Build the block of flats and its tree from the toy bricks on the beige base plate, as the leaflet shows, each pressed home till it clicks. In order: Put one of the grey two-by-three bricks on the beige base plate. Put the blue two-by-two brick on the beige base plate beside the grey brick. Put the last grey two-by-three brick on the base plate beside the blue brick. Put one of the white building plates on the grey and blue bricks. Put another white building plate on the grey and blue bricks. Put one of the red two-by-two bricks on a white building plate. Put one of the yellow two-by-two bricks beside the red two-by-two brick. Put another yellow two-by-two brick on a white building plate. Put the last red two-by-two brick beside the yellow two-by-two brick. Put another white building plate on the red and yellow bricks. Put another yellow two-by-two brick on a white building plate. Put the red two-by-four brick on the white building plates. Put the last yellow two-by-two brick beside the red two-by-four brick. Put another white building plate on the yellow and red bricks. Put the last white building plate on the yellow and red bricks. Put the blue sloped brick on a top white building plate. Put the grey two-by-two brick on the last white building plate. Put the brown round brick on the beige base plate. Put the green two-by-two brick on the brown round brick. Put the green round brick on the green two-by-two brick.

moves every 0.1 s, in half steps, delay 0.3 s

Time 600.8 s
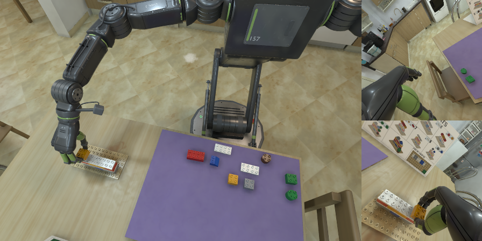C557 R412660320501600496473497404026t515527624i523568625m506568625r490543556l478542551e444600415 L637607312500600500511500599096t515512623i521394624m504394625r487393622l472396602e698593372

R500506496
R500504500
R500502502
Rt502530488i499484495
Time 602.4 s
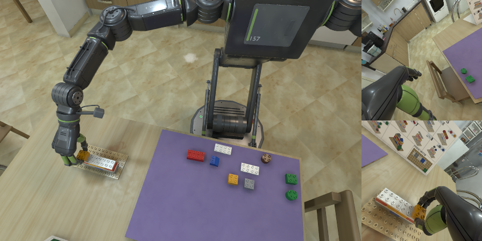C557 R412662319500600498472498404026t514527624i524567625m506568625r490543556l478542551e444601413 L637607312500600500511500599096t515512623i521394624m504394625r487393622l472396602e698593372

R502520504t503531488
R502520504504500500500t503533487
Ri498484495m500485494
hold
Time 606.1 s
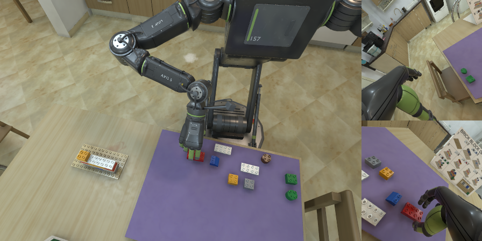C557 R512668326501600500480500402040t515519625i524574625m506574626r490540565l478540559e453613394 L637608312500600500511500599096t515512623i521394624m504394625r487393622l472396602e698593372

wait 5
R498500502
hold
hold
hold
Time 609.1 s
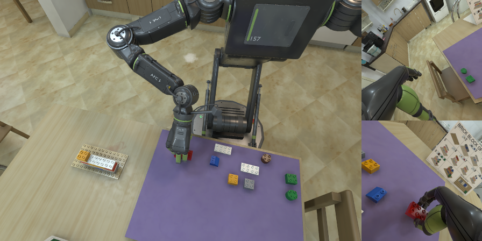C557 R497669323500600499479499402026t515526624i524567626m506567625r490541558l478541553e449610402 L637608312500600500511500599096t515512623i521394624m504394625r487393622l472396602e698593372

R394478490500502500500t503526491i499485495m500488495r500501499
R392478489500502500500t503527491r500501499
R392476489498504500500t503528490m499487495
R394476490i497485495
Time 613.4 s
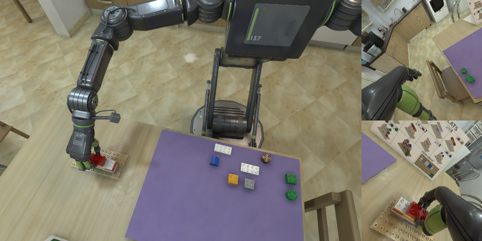C557 R423663315499600498474497404026t514526624i523566625m506566624r490543556l478542551e444602412 L637607313500600499511501599096t515512623i521394624m504394625r487393622l472396602e698593372

hold
R502534504t503525492i499487496m499489496
R502524504t501509498i500496499m500496499
R502512504t500499500i500501500m500501500
R502504504t500497500i499503500m500503500
R502496504500500500500t500495500i499504500m500504500
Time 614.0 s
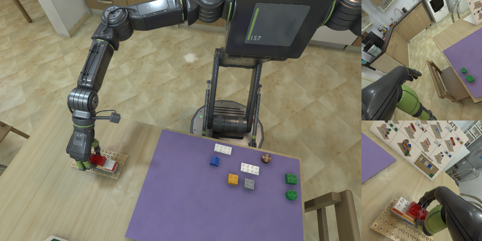C557 R423663315499600497473497404026t515525624i524566625m507566624r490543556l478542551e444602412 L638607313500600499511501599096t515512623i521394624m504394625r487393622l472396602e698593372

R502490504t500495500i500506500m500506500r500500503l501498502
R502486502r500499503l500499503
R502478500498500500500t501499500i501502500r500498507l501498506
R508470499r500499504l500499504
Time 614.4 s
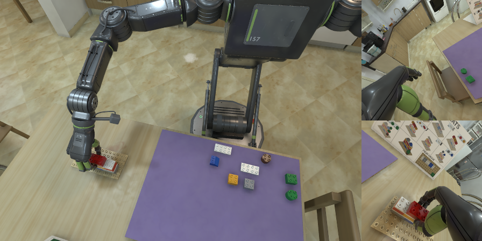C557 R423664315499600499474499403032t514522624i523570625m507570625r490543556l478542551e444601412 L637608312500600500511500599096t515512623i521394624m504394625r487393622l472396602e698593372

R532464498
R562464497r500500502l500500502
R588478494
R602498492m500500501r500500502
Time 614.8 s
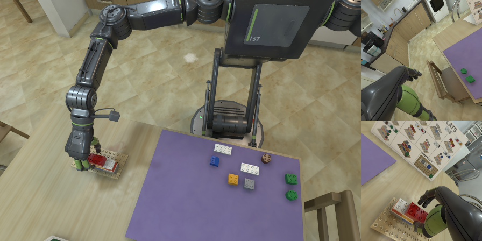C557 R424660315499600498474498404040t515519624i524574625m507574625r490541562l479540556e444600413 L637607312500600500511500599096t515512623i521394624m504394625r487393622l472396602e698593372

R610508491r500500502l501500501
R610508491500498500500e505506475
R608508491l500500501e507506471
R608508493e510514465
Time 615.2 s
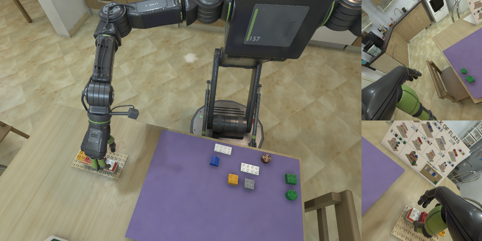C557 R441656314499600498474498404040t515520624i524574625m507574625r490541564l478539558e444600414 L637607312500600500511500599096t515512623i521394624m504394625r487393622l472396602e698593372

R608510493e513514456
R608510491500498498500r500499501e518520450
R608508491e522524447
R608508493e527522440
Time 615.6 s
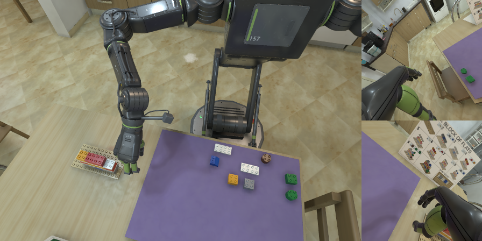C557 R465659311499600499475498403040t515520624i524574625m507574626r490541565l478539559e446602408 L637607312500600500511500599096t515512623i521394624m504394625r487393622l472396602e698593372

R608508491
R608508491
R608508493500498500500
R608508491
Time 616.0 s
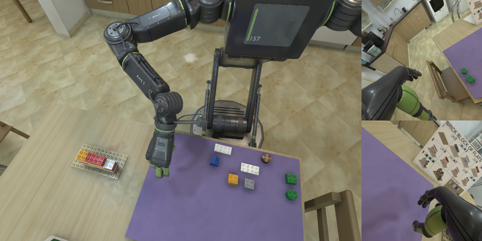C557 R489661309500600499475499403040t515520624i524574625m507574626r490540566l478539559e450606396 L637608312500600500511500599096t515512623i521394624m504394625r487393622l472396602e698593372

R608510491e558520431
R606510492500498500500
R604508492
R600508492
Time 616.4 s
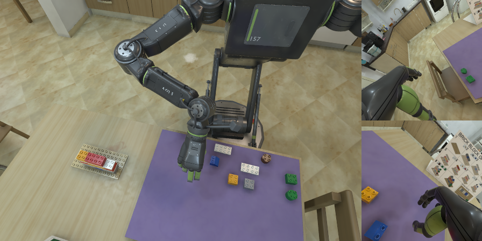C557 R513664307500600499476499403040t515520624i524574625m507574626r490540566l478539559e460613381 L637608312500600500511500599096t515512623i521394624m504394625r487393622l472396602e698593372

R580510495
R554512498e543508473
R526510501
R508506501
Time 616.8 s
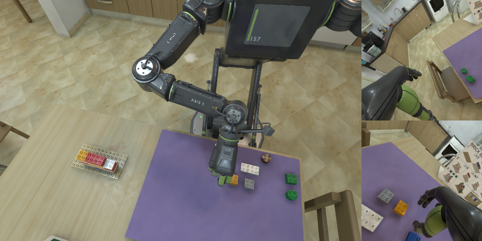C557 R536666304500600500477500403040t515520624i524574625m507574626r490540566l478539559e475617367 L637608312500600500511500599096t515512623i521394624m504394625r487393622l472396602e698593372

hold
hold
hold
hold
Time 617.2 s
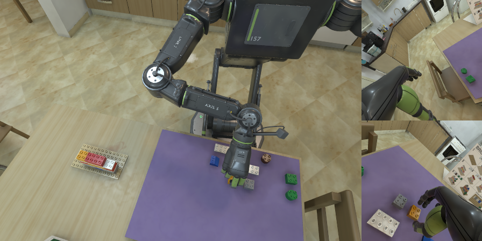C557 R544669304500600500477500403040t515520624i524574625m507574626r490540566l478539559e481619364 L637608312500600500511500599096t515512623i521394624m504394625r487393622l472396602e698593372

hold
hold
R496498502
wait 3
R498504498
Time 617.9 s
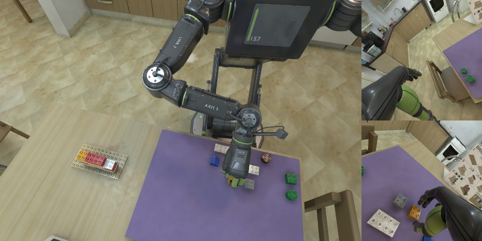C557 R544669304500600500477500403040t515520624i524574625m507574626r490540566l478539559e481619364 L637608312500600500511500599096t515512623i521394624m504394625r487393622l472396602e698593373

R497512494
R497524494500498498500
R498532496t500505501i500494500m500493500
R498528500t500503500i499498500m499497499
R500516502t501517496i499492498m499491497r500501498l501500499
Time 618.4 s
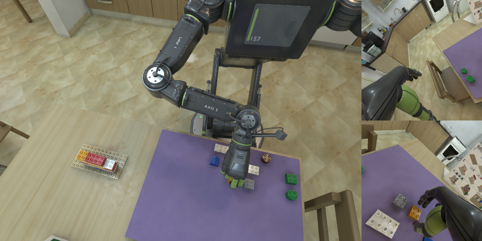C557 R544671303500600500477500403040t515520624i524574625m507574626r490540566l478539559e481620364 L637608312500600500511500599096t515512623i521394624m504394625r487393622l472396602e698593373

Rt500505500i500495500m500495500r500501500l501500500
R498502502t500498500i500501500m500501500
Rt501515497i499493499m500494498r500500499l500500499
Rt503532488i498485495m499486494r500500497l500500497
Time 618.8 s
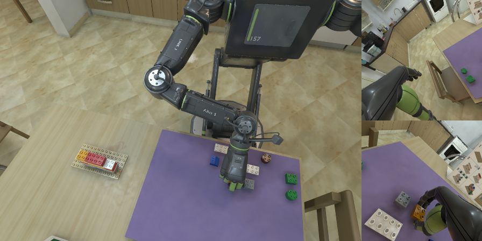C557 R544676302501600500478500403029t516525624i523569625m506569624r490540566l479539559e482622365 L637608312500600500511500599096t515512623i521394624m504394625r487393622l472396602e698593373

Rt505541481i498480493m499481492
R498498500r500500497l501500498
R494488501t505540481i497478493m499480492r500500497l501501498
R486476502l500500498
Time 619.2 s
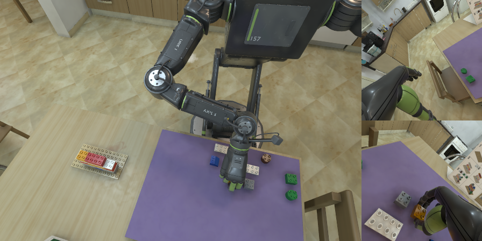C557 R544677302501600500478500403026t515527624i523568625m506568624r490541564l479540558e482623365 L637608312500600500511500599096t515512623i521394624m504394625r487393622l472396602e698593373

R458470505t504538482i498478493r500500497l500500498
R428472508t504536484i499479493m501481492l500500498e445474529
R408476509500502500500t503534486i499481494m501483493r499500497l500501498e432472542
R398482510t503532487i498483494m500484493l500501498e434478552
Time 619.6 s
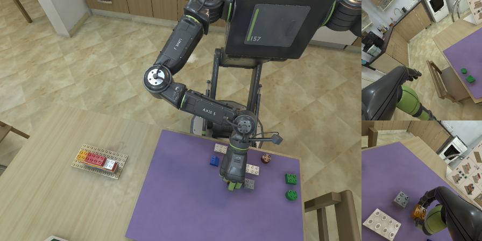C557 R543675302501600500478500403025t516528624i522568625m505568625r491541561l479540555e481622365 L637608312500600500511500599096t515512623i521394624m504394625r487393622l472396602e698593372

R394484510t503530488i497484495m499485494r500501498e434476558
R394486510t502528489i497485495l500501499e439474562
R396486510500502500500t502527490m499486495l500501499e447474561
R396484510i498486496r499501499e451472562
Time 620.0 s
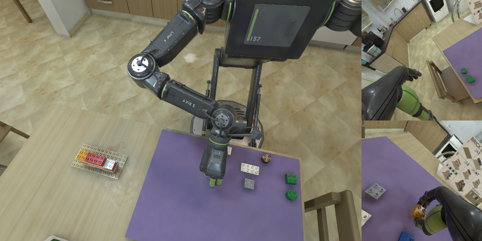C557 R524669304500600500477500403025t516527624i524568625m507568625r490540558l479541552e467616374 L637607312500600500511500599096t515512623i521394624m504394625r487393622l472396602e698593372

R394484510e457474561
R394484510e463474561
R396486510500502500500t503528490i499485496r500501499e470474554
R394486510t503529489m499485494
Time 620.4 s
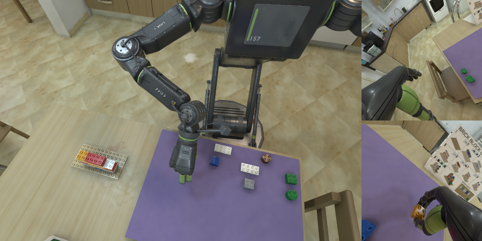C557 R501667306501600499476500403026t515527624i523568625m507568625r490541557l478542551e455610388 L637608312500600500511500599096t515512623i521394624m504394625r487393622l472396602e698593373

R394486510
R396484510498502500500
R396484510
R396484510
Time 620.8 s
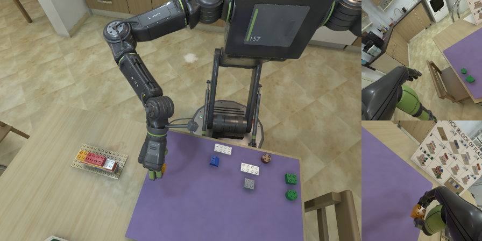C557 R477664308500600499475499403026t516527624i524568625m507568625r490542556l478542551e448605400 L637608312500600500511500599096t515512623i521394624m504394625r487393622l472396602e698593372

R398486510
R406486509
R427492509
R448498506500502500500
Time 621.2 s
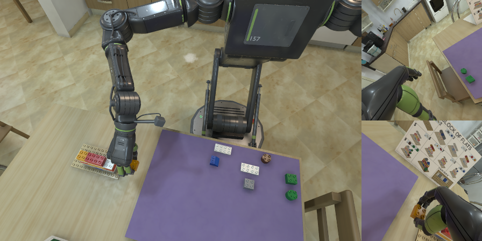C557 R454660310500600498475498403026t516527624i524568625m506568625r490543556l478542551e445602409 L637607312500600500511500599096t515512623i521394624m504394625r487393622l472396602e698593372

R472502503
R490504501
hold
hold
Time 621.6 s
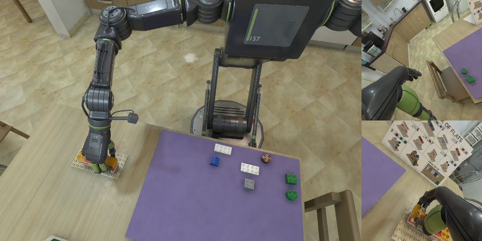C557 R437659312501600498474498403026t516527624i524568625m506568625r490543556l478542551e444601412 L637607312500600500511500599096t515512623i521394624m504394625r487393622l472396602e698593372

hold
hold
hold
Rt503528490m499486494
R504496502
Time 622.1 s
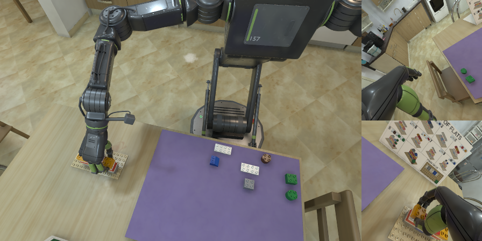C557 R436660312501600498474498404026t516527624i524568625m506568625r490543556l478542551e444601412 L637607312500600500511500599096t515512623i521394624m504394625r487393622l472396602e698593372

hold
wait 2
R498502504500498498500
R493508507
R493508507
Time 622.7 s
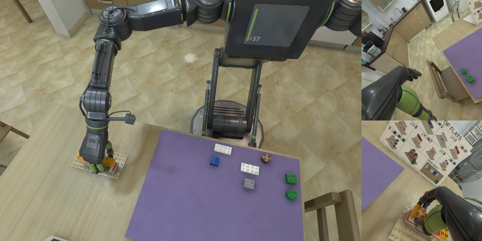C557 R436660312501600498474498404026t516527624i524568625m506568625r490543556l478542551e444601412 L637607312500600500511500599096t515512623i521394624m504394625r487393622l472396602e698593372

R498506504
R500504502
hold
R502498502
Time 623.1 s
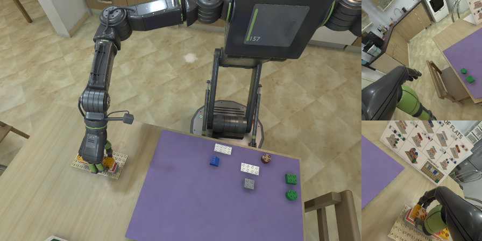C557 R435661313501600498474498403026t516527624i524568625m506567624r490543556l478542551e444601412 L637607312500600500511500599096t515512623i521394624m504394625r487393622l472396602e698593372

R504498504
R502498502
R500498498t504529489i498485495m500486495
R498498498
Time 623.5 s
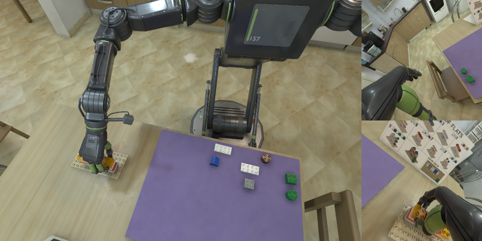C557 R435662313501600498474498403026t515527624i524568625m506567624r490543556l478542551e444601412 L637607312500600500511500599096t515512623i521394624m504394625r487393622l472396602e698593372

R498498502
R500500504
R502502504
R502508504
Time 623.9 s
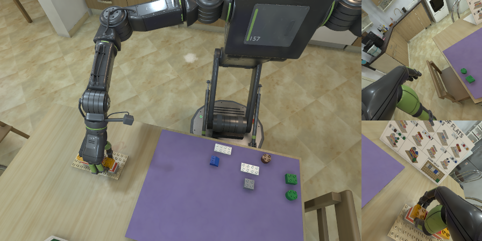C557 R435662312501600498474498403026t516527624i524567625m507567625r490543556l478542551e445601412 L637607312500600500511500599096t515512623i521394624m504394625r487393622l472396602e698593372

R502514502
R502520504502498500500t503530488i497484495
R502524504
hold
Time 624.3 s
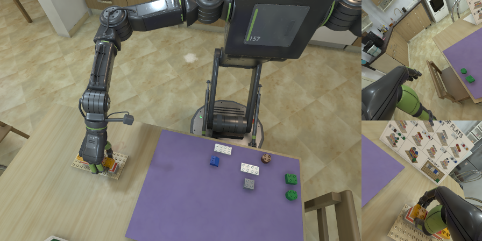C557 R435663312501600497474497403026t516527624i524567625m507567625r490543556l478542551e444602412 L637607312500600500511500599096t515512623i521394624m504394625r487393622l472396602e698593372

R500520504t504532487m499485494
Rt504535486i498482494m499484494
Rt505536485m499483493
R500518504t503528490i499486496m499487495
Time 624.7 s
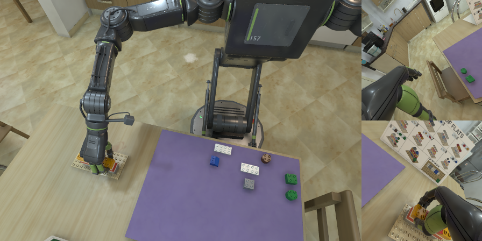C557 R435664312501600496475497403025t516527624i523567625m507567624r490543556l478542551e445602412 L637607313500600499511501599096t515512623i521394624m504394625r487393622l472396602e698593372

R500512504t501510498i500495499m500495499
R500506504t500499500i500501500m500501500
R500502504t500497500i500503500m500503500
R500498504500500500500t500495500i499505500m500505500
R500494504498500500500t500494500i500506500m500506500r500500503l500498504
R502490502i500503500m500503500r500499503l500499503
R502488502t499498500i501501500m500501500r500498507l501498506
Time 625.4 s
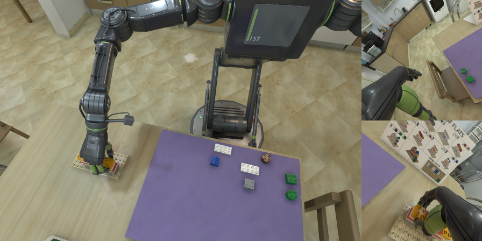C557 R435664312501600498475498403031t516524624i523570625m507570624r490543556l478542551e445602412 L637608312500600500511500599096t515512623i521394624m504394625r487393622l472396602e698593372

R502482502m500500501r500499504l500500503
R500472502r500500504l500500503
R500464500r500500502l500500502
R500470502r500500502
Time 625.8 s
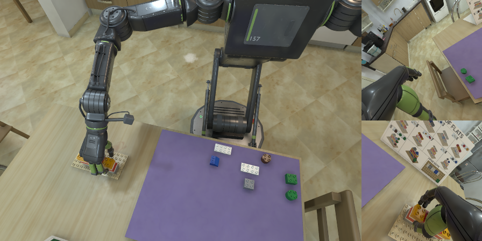C557 R435663313501600497475497403040t515519624i523574625m507574624r490541560l478540555e444602412 L637607312500600500511500599096t515512623i521394624m504394625r487393622l472396602e698593372

R502480502r500500502
R502488502l501500501
hold
Rr500499501
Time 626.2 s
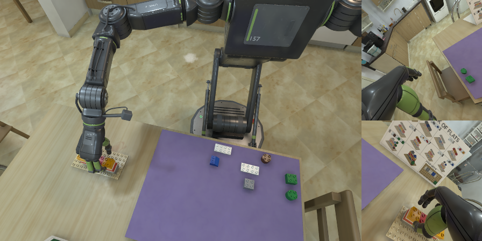C557 R435657313501600497475497403040t515519624i524574625m507574625r490541564l478540558e444600413 L637607312500600500511500599096t515512623i521394624m504394625r487393622l472396602e698593372

Rl500499501
hold
Rt500497501i499504501m499496498
Rt500488502i497515502m498483487
Rt500477501i495525500m499471467
Rt500474498i494523498m500476459
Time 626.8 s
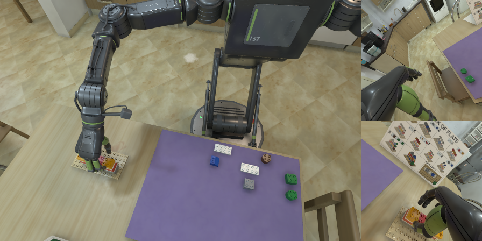C557 R435656313501600497475497403040t515519624i524574625m507574625r490540566l478539560e444600413 L637607312500600500511500599096t515512623i521394624m504394625r487393622l472396602e698593372

Rt500481497i494516497m501489466
Rm501498486
Rm501499494
Rm500500496
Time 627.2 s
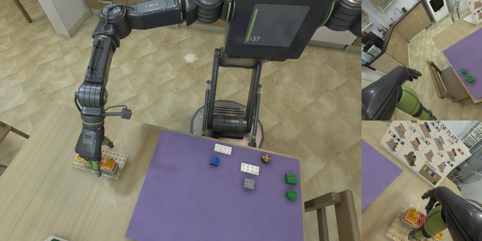C557 R435656313501600497475497403064t515494624i518601625m505544586r490540566l478539560e444600413 L637607312500600500511500599096t515512623i521394624m504394625r487393622l472396602e698593372

hold
hold
hold
hold
